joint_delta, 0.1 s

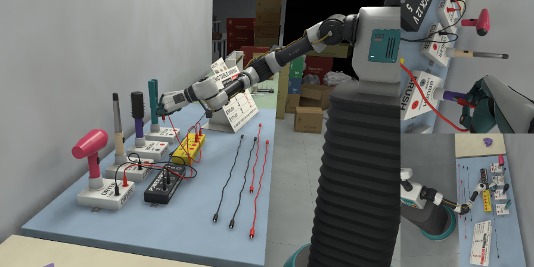R joints -9 59 80 -8 -48 26, 381 -734 976, -14 -78 -60, 97 -25 9, 1, tips 18 35 107, 19 56 108, 6 45 63, -10 43 56, -22 42 51. Torso joints 415. Base. Camera 1404 121 1379, -79 -51 -34, -55 84 0

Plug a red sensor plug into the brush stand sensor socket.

R525437379361601515499t501510495i502491494m500500500r500500500l501500500 B500500500
